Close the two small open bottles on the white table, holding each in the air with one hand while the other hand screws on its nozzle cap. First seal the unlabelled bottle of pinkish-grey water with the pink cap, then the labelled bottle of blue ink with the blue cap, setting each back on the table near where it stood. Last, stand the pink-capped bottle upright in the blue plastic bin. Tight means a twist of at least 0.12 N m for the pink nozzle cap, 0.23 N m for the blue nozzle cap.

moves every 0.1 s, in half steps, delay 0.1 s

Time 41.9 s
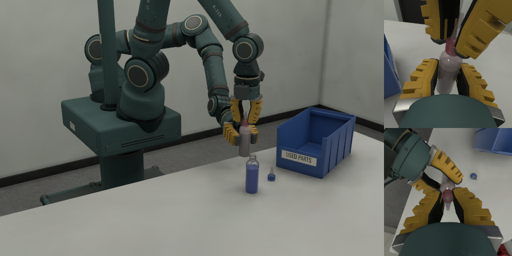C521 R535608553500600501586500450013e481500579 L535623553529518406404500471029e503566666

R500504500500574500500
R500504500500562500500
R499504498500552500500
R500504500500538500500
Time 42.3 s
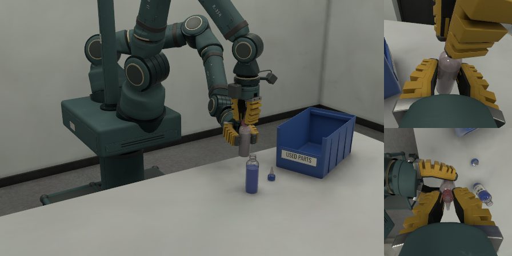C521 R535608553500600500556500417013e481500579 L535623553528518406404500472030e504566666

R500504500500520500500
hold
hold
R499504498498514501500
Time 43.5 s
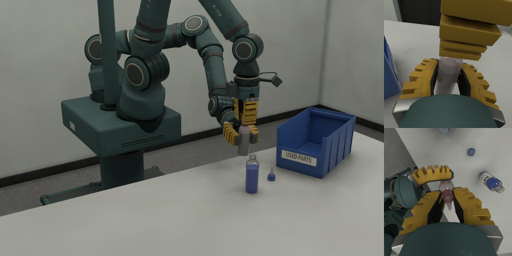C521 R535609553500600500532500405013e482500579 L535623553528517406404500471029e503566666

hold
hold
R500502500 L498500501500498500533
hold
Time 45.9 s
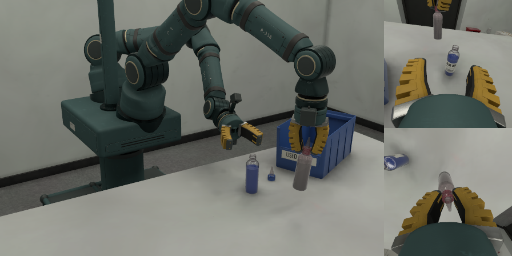C521 R566607489500600500597501476017e510534547 L533622543534517408406500466064e500564654

R532542424499466498500 L493498465500496500500
R525536444497476499500 L494498469500496500500
R518524462498484501500 L495498475500496500500
R510512481500492500500 L496498486
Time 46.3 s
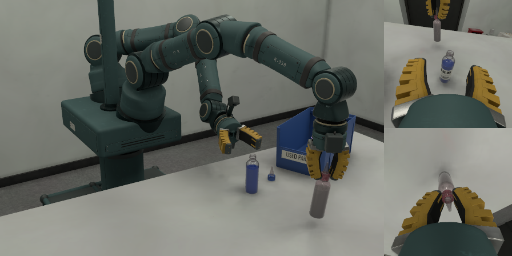C521 R571615476500600500600500495017e516554539 L532622536537517409407500463064e497564647

hold
hold
hold
hold
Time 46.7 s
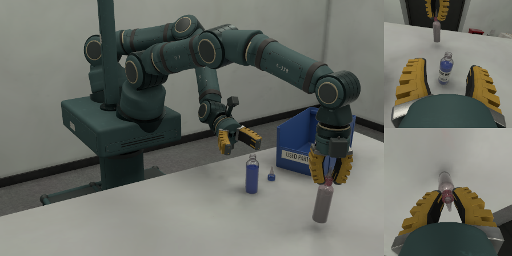C521 R572616476500600500600500496017e516556538 L532622535537517409407500462064e497564646

L500500500
hold
R500502500501500497500 L501506495
R502508496500500493500 L508524482
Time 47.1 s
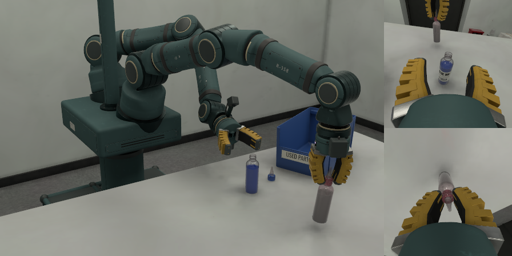C521 R572616476500600500600500496017e516555538 L532622535537517409407500462064e496564646

R502514492500500488500 L513542467
R502518492500500488500 L517558453
R503518494502500492500 L519556450
R503518498 L517540458
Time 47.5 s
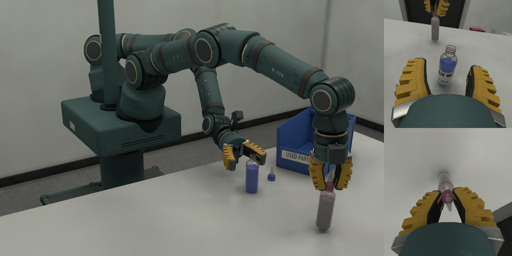C521 R573619474508600501600492496017e515556537 L535633526537517409407500463064e495579638

R500516500 L513520470
R498508501
hold
R500502500500500500500 L500500500
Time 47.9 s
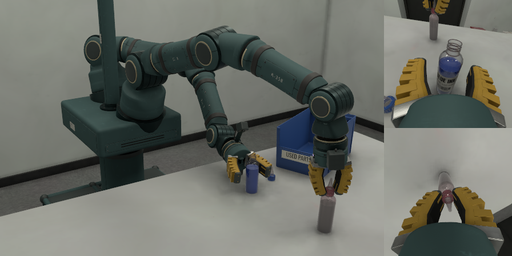C521 R573621474508600501600492496017e515557537 L537635522537517409407500463064e493584634

R500502500500500500523 L500500500500500500460
L500500500500500500460
L502500499500500500460
L502500499500500500460
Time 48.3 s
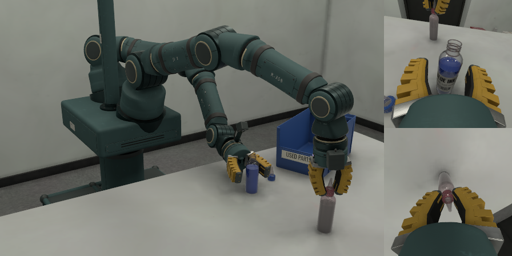C521 R573621474508600501600492496027e514556537 L537635522537517409407500463031e493584634

L500500500500500500462
hold
hold
hold
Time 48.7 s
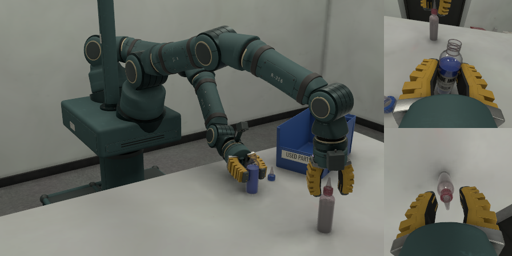C521 R573621474508600501600492496040e515557537 L537635522537517409407500463029e493584634

hold
hold
R499480498 L498484501
R497458502 L494468506
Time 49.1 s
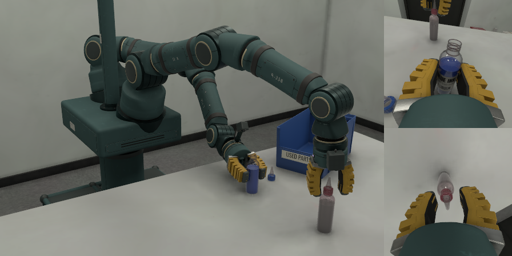C521 R573619474508600501600492496040e514556537 L537633522537517409407500463029e493583634

R491442517498496501500 L482460522500502500500
R485442534499490503500 L469466539500504500500
R482468561499482505500 L461472545500506500500
R478498586497474506500 L458478547500506500500e515452547
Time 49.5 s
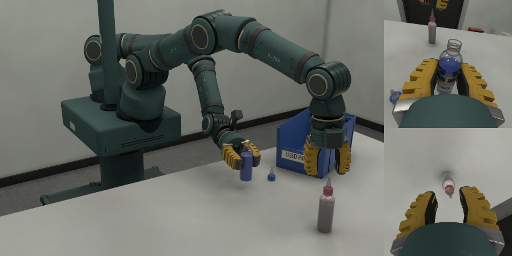C521 R569610484506600501600494506040e511542542 L530626530534517408406500465029e495570641

R477514596498472508500 L459484549500506500500
R477516596500472507500 L461484548500506500500
R476516595500472507500 L468488537
R477514596500472504500e477450536 L476490526500504500500
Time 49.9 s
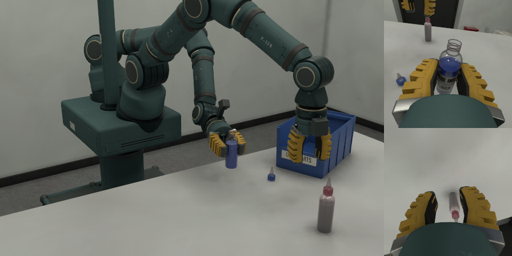C521 R565613503501600500597499525040e507526552 L523624539532517407405500468029e497562649

R479514595501472502500e475456533 L487494514
R476516595501472502500e478460534
R474520596501472502500
R476526590501474502500
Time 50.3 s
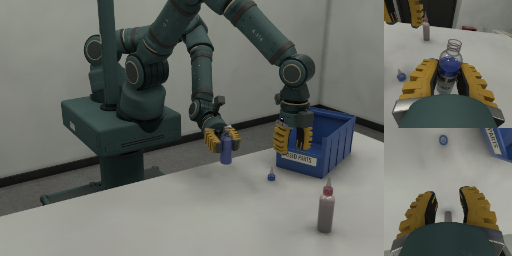C521 R559617523500600500589500545040e502517559 L521623540530517406405500469029e498561651

R472544580500480500500
R471556563500490500500
R476552542
R484540525
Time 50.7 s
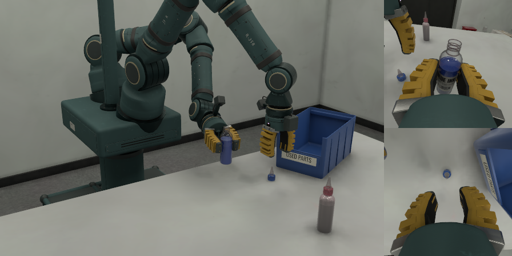C521 R554627538500600500585500553040e502516562 L521623540530518406405500469029e498561651

R493522511 L500500500
hold
hold
hold
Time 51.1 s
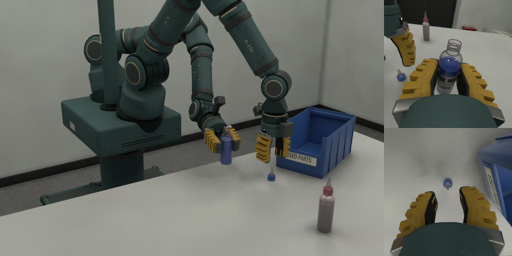C521 R553630539500600500585500553040e503516561 L521623540530517406405500469029e498561651

R500522500
R500542500
R502552499
R502548499
